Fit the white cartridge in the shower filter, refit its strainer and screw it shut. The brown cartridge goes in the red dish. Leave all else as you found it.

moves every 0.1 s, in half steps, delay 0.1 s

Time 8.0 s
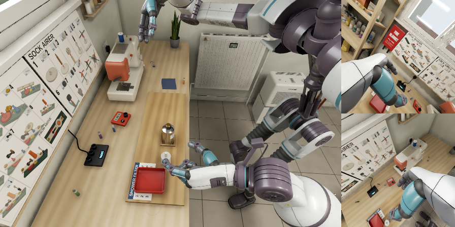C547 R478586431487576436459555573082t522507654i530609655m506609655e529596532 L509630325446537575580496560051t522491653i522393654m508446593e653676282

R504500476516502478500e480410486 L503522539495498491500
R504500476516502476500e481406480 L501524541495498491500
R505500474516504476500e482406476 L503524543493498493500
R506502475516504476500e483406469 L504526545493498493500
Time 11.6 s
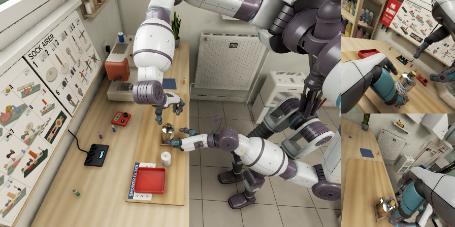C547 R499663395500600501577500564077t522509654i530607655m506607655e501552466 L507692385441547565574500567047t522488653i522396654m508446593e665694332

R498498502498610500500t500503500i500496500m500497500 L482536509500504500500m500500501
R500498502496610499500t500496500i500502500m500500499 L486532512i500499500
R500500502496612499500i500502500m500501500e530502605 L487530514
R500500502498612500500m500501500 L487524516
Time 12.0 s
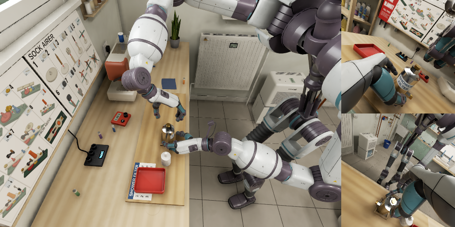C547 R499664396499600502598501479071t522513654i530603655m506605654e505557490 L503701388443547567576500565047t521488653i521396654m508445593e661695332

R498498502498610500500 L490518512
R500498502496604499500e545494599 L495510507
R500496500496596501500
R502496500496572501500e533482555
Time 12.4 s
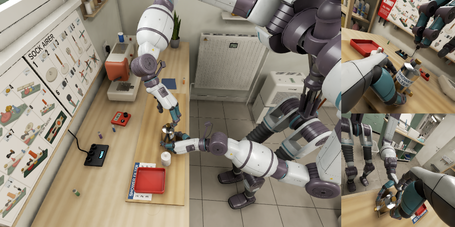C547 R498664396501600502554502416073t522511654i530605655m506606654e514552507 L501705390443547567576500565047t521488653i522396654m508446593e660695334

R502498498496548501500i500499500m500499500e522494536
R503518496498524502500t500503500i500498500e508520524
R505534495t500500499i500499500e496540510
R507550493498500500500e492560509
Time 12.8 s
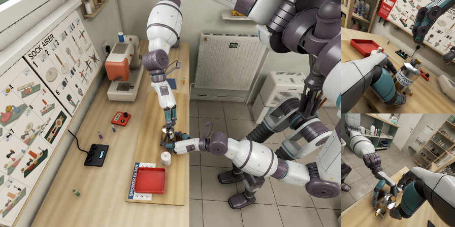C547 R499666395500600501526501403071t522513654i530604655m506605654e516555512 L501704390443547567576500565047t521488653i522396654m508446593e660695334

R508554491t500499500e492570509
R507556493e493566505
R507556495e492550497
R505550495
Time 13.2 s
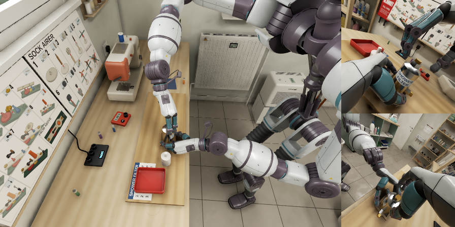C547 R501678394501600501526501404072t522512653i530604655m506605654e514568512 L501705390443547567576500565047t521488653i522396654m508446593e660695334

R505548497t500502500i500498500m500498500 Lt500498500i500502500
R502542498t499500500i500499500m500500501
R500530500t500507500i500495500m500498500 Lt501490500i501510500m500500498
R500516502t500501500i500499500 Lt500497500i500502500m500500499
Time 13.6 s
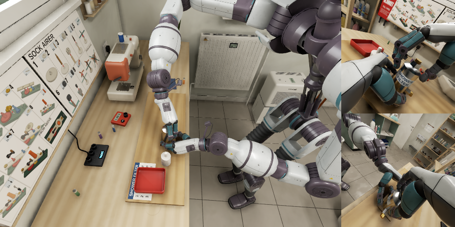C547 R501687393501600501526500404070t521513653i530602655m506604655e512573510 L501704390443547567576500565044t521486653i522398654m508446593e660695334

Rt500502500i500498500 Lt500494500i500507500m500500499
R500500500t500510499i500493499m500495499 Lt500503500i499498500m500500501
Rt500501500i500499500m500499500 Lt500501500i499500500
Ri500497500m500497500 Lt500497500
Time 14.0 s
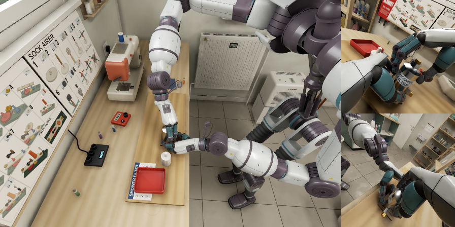C547 R501689394501600500526500404059t521519653i530596654m506600654e512573510 L501704390443547567576500565038t521482653i521402655m508446592e660695334

Ri500496500m500496500
Ri500495500m500495500 Lt500495500
Ri500496500m500495500 Lt500496500
Ri500496500m500496500 Lt501490499i502512499m500500499
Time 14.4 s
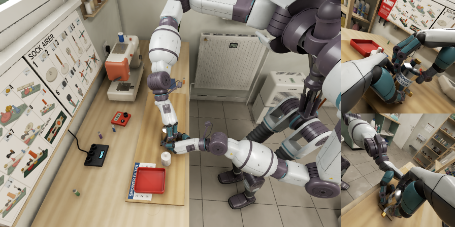C547 R501688393500600500526500404057t521517653i530593654m506596654e512573510 L501704390443547567576500565035t521479653i521401655m508446593e660695334

Ri500496500m500496500 Lt501478496i503524497m500501496
Rt500505500i500498500m500499500 Lt503468492i505533493
Rt501516498i500492498m500497499 Lm500500496
Rt502528495i500484496m500493498 Lt503466491i505533492m500500496
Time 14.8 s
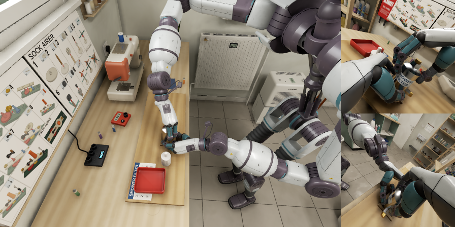C547 R501688393500600500526500404054t521518653i530590655m506593654e512573510 L501704390443547567576500565031t522477653i521404655m508446589e660695334

Rt502533493i500480495m500490497 Lm500500496
Rt502531493 Lm500500496
Rt503533493i499478495m500487497
Li505534492m500500496
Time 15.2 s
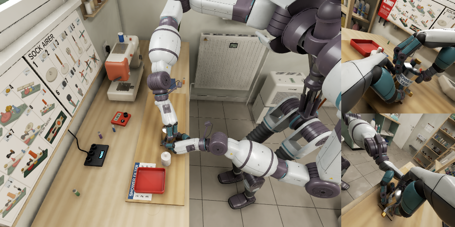C547 R501689394501600500526500404050t521521653i531589654m506593654e512573510 L501704390443547567576500565031t522476653i521404655m508446584e660695334

Rm501487497
R500500500500498500500 Lm500499497
R500500500500488500500
R500500500500478500500
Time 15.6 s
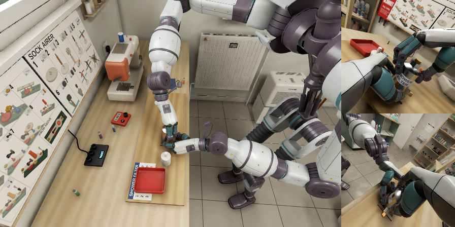C547 R501689393500600500527500404049t522520653i530588654m506592654e512574510 L501704390443547567576500565031t522476653i521404655m508446580e660695334

R500500502500462500500 Lm500499499
R502500502500448500500t499534492m501489497
R500500502500432500500
R500500502500416500500
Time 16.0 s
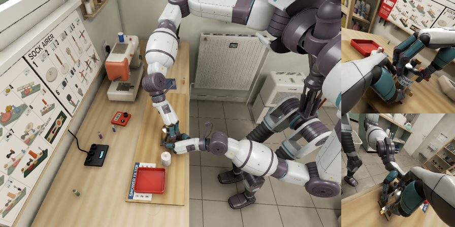C547 R501688394500600500556500417048t526521653i530588654m505591654e510581506 L501704390442547567576500565032t522477653i521404655m508444579e661695336

R500500500502402498500t496533492e464518416
R500500500502392498500
R498500498502388500500e461498388
R499500496502388500500
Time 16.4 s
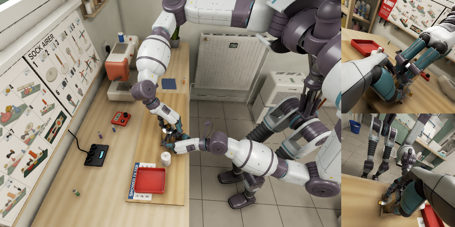C547 R501688395500600499597500476048t523520653i530587654m506591654e503584488 L501704390442547567576500565032t522477653i521404655m508444579e661695335

R499502496504388501500
R499502496504388501500e478484397
R501502496504388501500
R501504496504388501500t497534492i499481495
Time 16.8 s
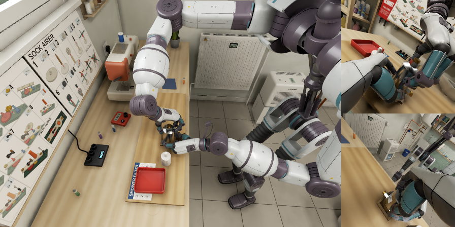C547 R499688395500600499584501555048t524520653i531587654m506591654e499581469 L501704390443547567576500565032t522477653i521404655m508444579e661695335

R501504496502388500500e494468432
R503504494502388500500 L498502502500502500500
R505504495502386500500
R505504495502388502500e499458471
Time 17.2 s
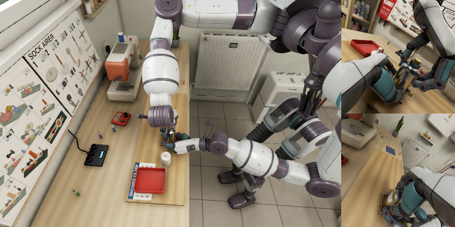C547 R499688394501600500516500599048t523521653i531586654m506592654e498574459 L501704390443547567576501565032t520477653i522405655m508444579e661695334

R505504497500388502500
R507502497500388500500t496532492m501487496 Lt506465491i503531492
R508502499500388500500e504486547
R510502502498388500500e506516590
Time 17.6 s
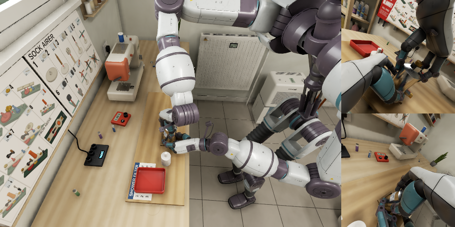C547 R498688393501600501438500579044t523524653i531583654m506593654e498566461 L501704390442546567577501564033t518479653i522407654m508444579e661695334

R510502504498388500500t501531492m500488497e512522616 Lt508464491i503529493
R510500504496388501500e523524634
R510500504496394499500e534538650
R507500505496404499500t499522495i499488496m500490497e545546650
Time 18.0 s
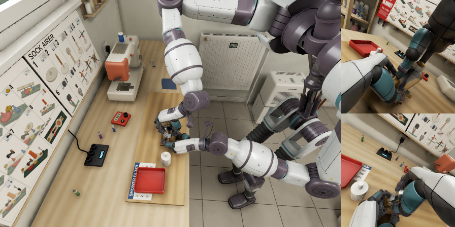C547 R499688392501600502400501508044t525525653i531584654m506593655e502572486 L501704390443546567577501564033t520479653i522407654m508444579e660695334

R505500505496426501500t499507499i500496499m500496499e542536619 Lt507463490i504529493
R503500507496452501500t499499500i500499500m501500500e534526583
R502500502496476499500t499499500i500499500m501500500
Rt498499500i499500500m500501500
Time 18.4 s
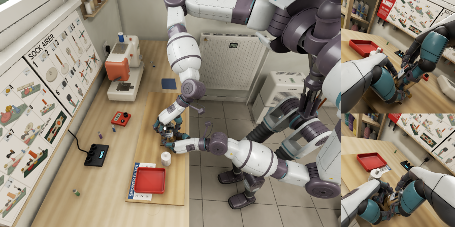C547 R500688392500600502407500462047t526523653i531586654m506595655e508578502 L501704390443547567577501564033t522478653i522406654m508444579e660695334

R502500502t498499500
R502500502498500500500t498497500i500502500m500502500
Rt498494500i500508500m500506500
Rt497491500i499515499m500510499
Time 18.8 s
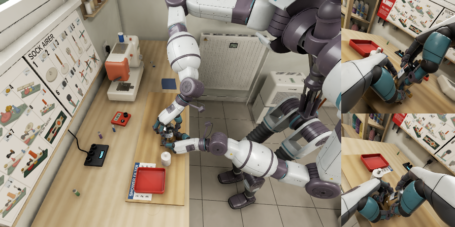C547 R500688392500600501408500460051t525521653i531588655m506597655e509578503 L501704390443547567577501564032t523478653i521406654m508444579e660695334

R502500502t498494500i498515499m500506499
Rt498498500i499507500m500501500 Lt503465491i504531492
R502502500500520500500i500500501m500497500
R500502500500546500500i500497500
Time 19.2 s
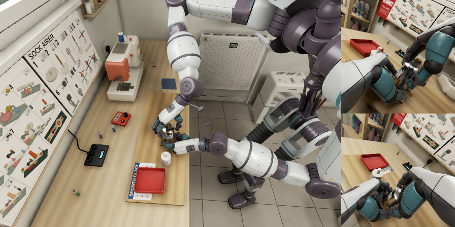C547 R500688393500600501407500462069t522514653i530604654m506604655e509579503 L501705390443547567577500564032t523477653i521405654m508444579e660695334

R498502498500574500500i500498500m500498500
R498500498500594500500i500499500e471552420
R498502500502606500500
R498500500504612501500e478560407
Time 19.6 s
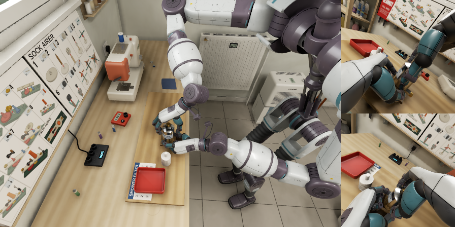C547 R500688393501600499400501509067t521514653i530602654m506601654e505586494 L501705390443547567576500564032t523477653i521405654m508444579e660695334

R500500500504612501500e477520399
R502500500504612501500e472466392
R500498500504612501500e475442398
R500498502504612499500e484450420
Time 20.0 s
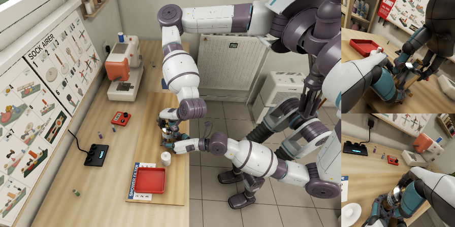C547 R499688394500600499448501585067t521514653i530601655m506601655e499587470 L501705390443547567576500564032t522477653i521405654m508444579e660695334

R500496502504612499500e493488456
R500498502502612498500
R501500504500612498500
R501500504500612498500e508536534
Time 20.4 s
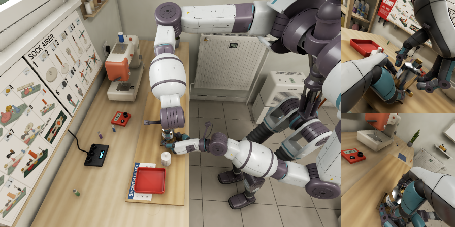C547 R500688394499600500527500596067t521514653i530601655m506601655e499590467 L501705390443547567576500564032t522477653i521405654m508444579e660695334

R502500502500612498500
R504500501500612498500
R504502501500612498500
R502500500498614498500
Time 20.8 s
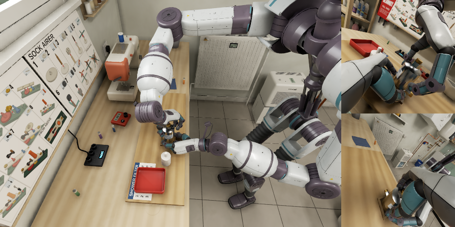C547 R500688394499600501589500545067t521514653i530601655m506601655e502596479 L501705390443547568577500564032t522477653i521405654m508444579e660695334

R502500500498614500500
R504500501498612500500t501501500
R502498498496612499500t501502500
R502498498496612499500t501501500i500499500m500499500
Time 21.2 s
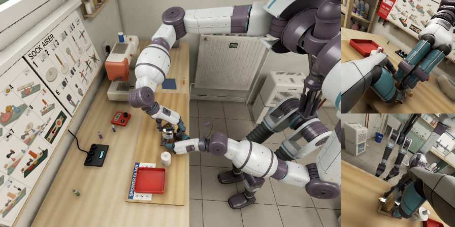C547 R501688394500600502594501465067t521514653i530601655m506601655e509599500 L501705390443547568577500564032t522477653i521405654m508444579e660695333

R500500498496608501500t501500500i500495500m500495500
R500498498496600501500t500499500
R500496498496578501500i500495500m500495500
R500498498496554501500i500495500m500495500
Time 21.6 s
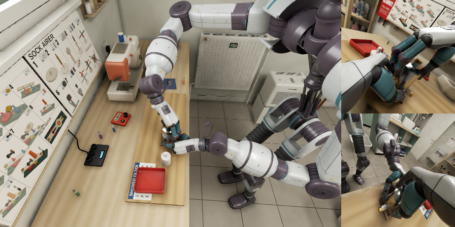C547 R501688394500600502544502410062t522514653i530597655m506597655e518597516 L501705390443547568577500564032t522477653i521405654m508444579e660695334

R500500498496530501500i500495500m500495500e513488521
R502500498496512499500i500495500m500495500
Ri500495500m501500500
Ri500495500m500502500
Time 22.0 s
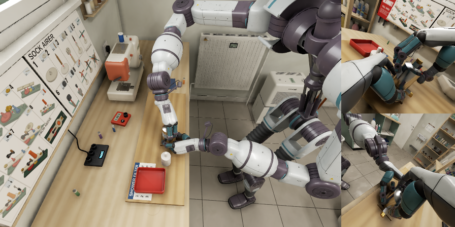C547 R501688393501600500526500404057t522513653i530591655m506591655e519595519 L501704390443547568577500564032t522477653i521405654m508444579e660695334

Ri500495500
Rt500511499i500495499m500496499
Rt501523497i500488497m500491498
Rt502534494i500481494m500488497
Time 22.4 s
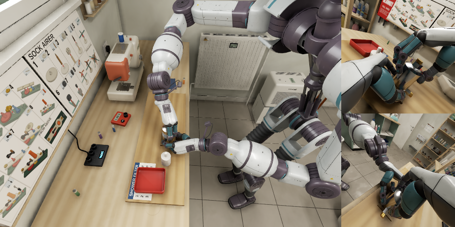C547 R501688393501600500526500404053t522516653i530587655m506591654e519595519 L501705390443547567576500564032t523477653i521405654m508444579e660695334

R500500500500484500500i499480494
R500498502500460500500t502534493i499477494m501487497
R500500502500436500500i499478494
R498500502500416500500
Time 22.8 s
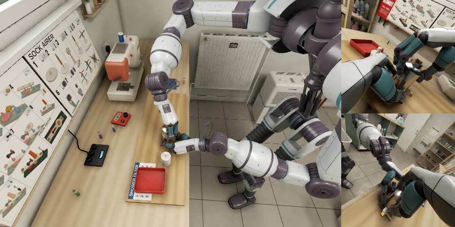C547 R501688394500600500544500410050t522518653i530586654m506590654e517598515 L501705390443547567576500565032t523477653i521405654m508444579e660695334

R498500500502402500500
R498500500502394500500e451504400 Lt502466491i505532492
R498500498502388500500
R498500498502386498500
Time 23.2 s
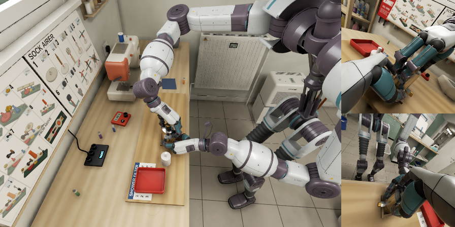C547 R501688395499600499593500463050t522518653i530586654m506590655e509599497 L501705390443547567576500565032t523477653i521405654m508444579e660695334

R498498498504388499500e460488391
R499500496504388501500
R499500496502386500500
R499500496502386498500e478474417
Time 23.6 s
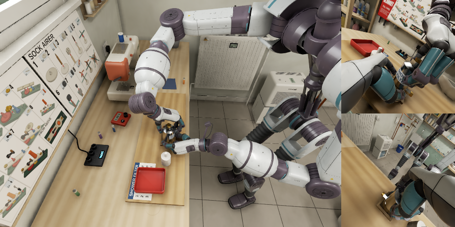C547 R500688395499600499590501543050t523518653i530586654m506589655e502597478 L501704389443547567576500565032t523477653i521405654m508444579e660695334

R499502496504388501500
R499502494504388501500
R501502494502386500500e491462460
R503502494502386500500
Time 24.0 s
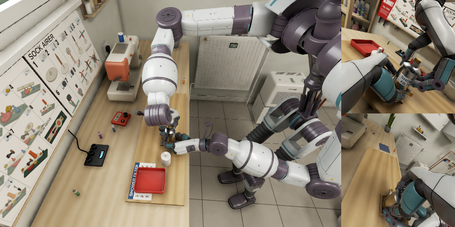C547 R499688395501600499529500596050t523518653i530586654m506590655e499589467 L501704389443547567576500565032t522477653i521405654m508444579e661695334

R503502494502388502500t499534493
R503502494500388502500e498450500
R505504495500386500500
R507502495498386500500
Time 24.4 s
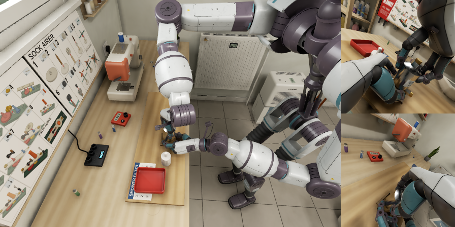C547 R498687394500600501449499586050t523518653i530586654m506590655e499578467 L501704390443547567576500564032t521477653i521405654m508444579e661695334

R509502497498388500500e508440546
R511502498498388500500e513450567
R511502498498390498500e524490608
R510502500496394497500e539536647
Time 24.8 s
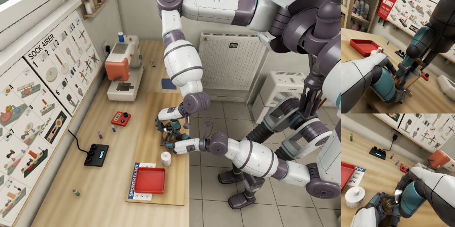C547 R499688392500600502402499521049t522518653i530586654m506590655e501570481 L501704390443547568577500564032t521477653i521405654m508444579e660695334

R510502504496410497500t499519497i500488497m500492498e544544642
R509502506496436497500t501502500i500499500m500499500e538534606
R508502503496462497500t501499500i499500500m501500500e527520566
R504502501496482497500i499500500m501500500e515508531
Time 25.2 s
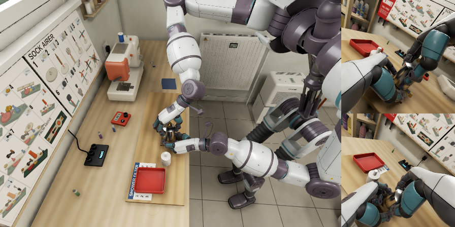C547 R500687393499600501406500465052t523518653i531589655m506592655e508577502 L501704390443547568577500564032t521477653i521405654m508444579e660695334

Rt499499500i500499500
Rt499499500i500499500m500500499
Rt499495500i500502500m500503500
Rt499493499i500511499m499509499
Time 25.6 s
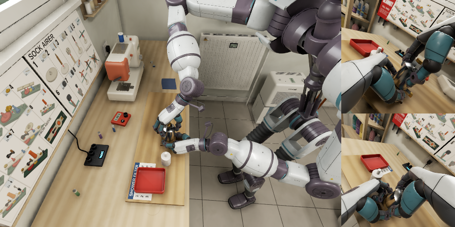C547 R500688392500600500408500460055t523516653i530590655m506593655e509577503 L501704390443547568577500564032t521477653i521405654m508444579e660695334

R502502500500508500500t499496500i499514499m499511499
R500500500500530500500t499500500m500506499
R498500500500556500500t499503500i500502500m500501500
R498500500500582500500t500503500m500498500
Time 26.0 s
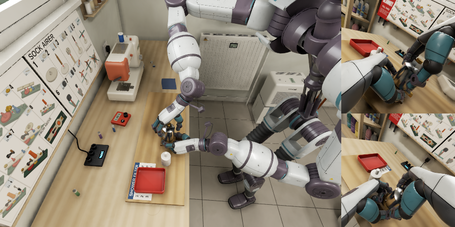C547 R500688393500600500403500475072t522512653i529604654m506603654e507581500 L501704390443547568577500564032t522477653i521405654m508444579e660695334

R498502500502600500500i500497500e471554414
R498502500504610501500
R498500500504612501500t500501500e478546405
R500500500504612501500e476498396
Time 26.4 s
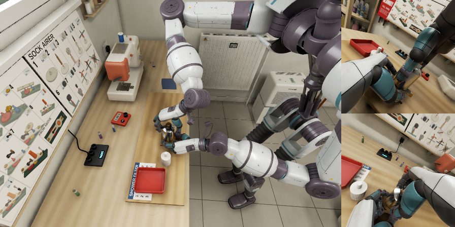C547 R499688393501600499412501547067t522514653i530601654m506602654e502592483 L501705390443547568576500564032t522477653i521405654m508444579e660695334

R500500500504610501500e473448390
R502500500504610499500e479440403
R500496502504612499500e489466437
R500496502502614498500e498506475
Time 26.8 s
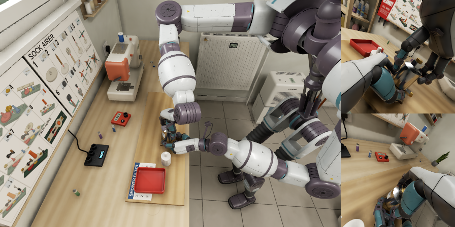C547 R499688394500600499474501596066t522514653i530601654m506602654e498583465 L501705390443547568576500564032t522477653i521405654m508444579e660695334

R499498504502612498500
R501500504502612498500
R504502503500612498500e507536540
R502500502500612498500
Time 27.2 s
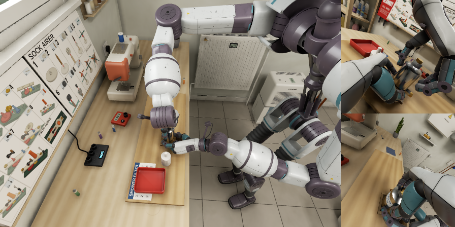C547 R500688394499600501554500584066t522514653i530601654m506602654e500591470 L501705390443547568576500564032t522477653i521405654m508444579e660695334

R502498502498612498500
R502498500498612498500
R502500500498612500500
R502500500498612500500
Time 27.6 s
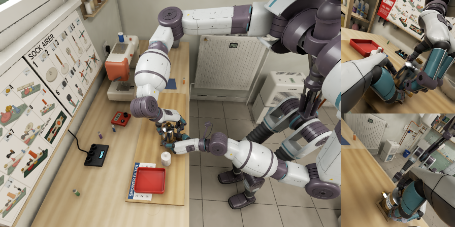C547 R500688394500600501598500518067t521514653i530601654m506602654e504596486 L501704390443547568577500564032t522477653i521405654m508444579e660695333

R502500500496614499500
R502500498496614499500
R502498498496610499500i500497500m500498500
R500498498496600499500i500495500m500496500
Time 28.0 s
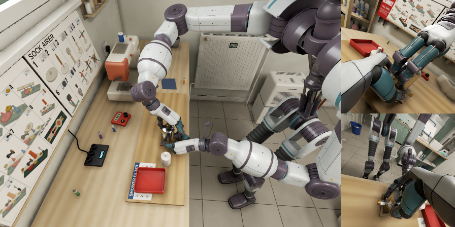C547 R501688394500600502580501439067t521514653i530601654m506602654e512597507 L501704390443547568577500564032t522477653i521405654m508444579e660695333

R500498498496590501500i500495500m500496500
R500498498496570501500i500495500m500496500
R500498498496546501500i500496500m500496500
R500500498498524502500i500496500m500496500
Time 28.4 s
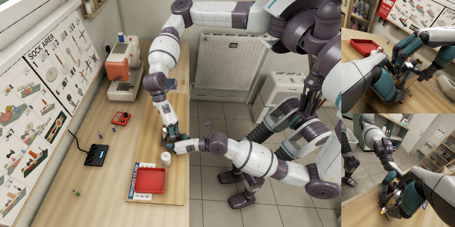C547 R501688394501600502532501405060t521514653i530594654m506596654e518594518 L501704390443547568577500564032t522477653i521405654m508444579e660695334

Ri500496500m500496500
R500500500i500496500m500496500
Ri500496500m500496500
Ri500501500m500496500
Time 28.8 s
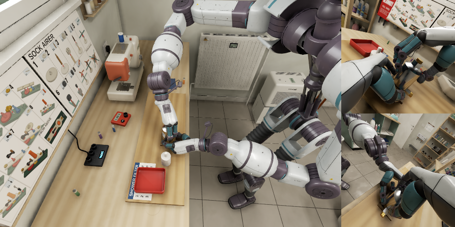C547 R501688393500600501526501403056t522515653i530590654m506592654e519594519 L501704390443547568577500564032t522477653i521405654m508444579e660695334

R500500500498496500500t500509500i500497500m500499500
R500500502498476500500t501522498i500489498m500496499
R499500504500450500500t502532494i500481495m500491497e483508469
R500500502502426500500t502532494i500480495m501489497
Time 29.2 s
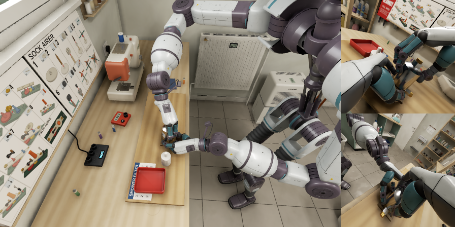C547 R501688394500600500538500407051t522519653i530589654m505591654e518595516 L501705390443547567576500564032t522477653i521405654m508444579e660695334

R498500500500410500500t501533493i499478494m501486496
R500500500500398498500
R498500500502390498500
R498500498502388500500t501534492e451496388
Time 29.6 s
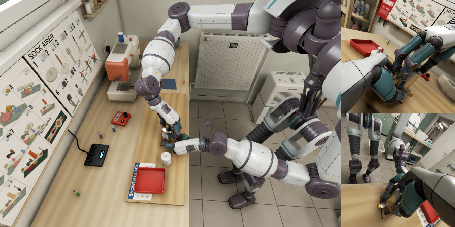C547 R501688395500600499588500452049t523519653i530588654m505590654e510599500 L501705390443547567576500565032t522477653i521405654m508444579e660695334

R498498498502388498500
R498498498504386499500
R499498496504386501500
R501500496502388500500e477474411
